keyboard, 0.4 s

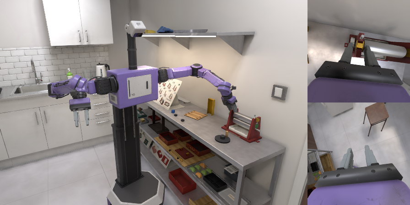R -355 408 864, 17 82 -55, -96 0 -29, 37. L 564 531 1327, 46 86 22, 45 -1 -89, 37. Base. Camera 691, -1 33 94, 100 2 0

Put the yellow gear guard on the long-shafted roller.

L> a2 r46 w10 e9
